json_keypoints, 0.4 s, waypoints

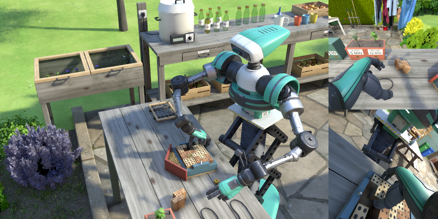R 395 -23 72, 1 1 -100, -96 29 -1, 73, tips 16 3 124, 24 90 125, 6 90 126, -10 41 60, -22 41 54. L 605 351 147, 1 -58 -81, -100 -1 -1, 73, tips 15 -2 124, 24 -90 125, 6 -91 125, -10 -40 66, -21 -39 60. Base. Camera 1414 1174 1263, -48 -71 -52, -82 57 -4
{"right": {"points": [393.9, -24.1, 191.6, 439.4, -36.7, 71.9, 350.8, -9.7, 71.2], "thumb": [15.7, 2.5, 124.4], "index": [23.9, 90.2, 125.4], "middle": [6.2, 90.0, 125.8], "ring": [-10.0, 40.7, 60.3], "little": [-21.7, 40.6, 53.7]}, "left": {"points": [603.4, 420.4, 244.5, 558.1, 350.2, 146.6, 651.4, 351.3, 147.0], "thumb": [15.3, -2.2, 124.3], "index": [23.9, -90.4, 125.4], "middle": [6.5, -90.7, 125.5], "ring": [-9.8, -40.2, 66.2], "little": [-21.5, -38.9, 59.6]}, "base": [0.0, 0.0, 0.000]}

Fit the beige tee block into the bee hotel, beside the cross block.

{"right": {"points": [394.1, -23.0, 200.8, 439.6, -36.5, 81.0, 349.5, -9.8, 80.6], "thumb": [15.7, 1.5, 124.3], "index": [23.8, 91.0, 125.3], "middle": [6.1, 90.9, 125.8], "ring": [-10.0, 40.5, 63.7], "little": [-21.2, 39.5, 59.0]}, "left": {"points": [604.0, 420.2, 244.6, 558.5, 350.1, 146.6, 652.2, 351.2, 147.1], "thumb": [15.5, -2.4, 124.3], "index": [23.8, -90.6, 125.4], "middle": [6.4, -90.4, 125.5], "ring": [-9.8, -39.9, 65.6], "little": [-21.3, -38.8, 59.6]}, "base": [0.0, 0.3, 0.001]}
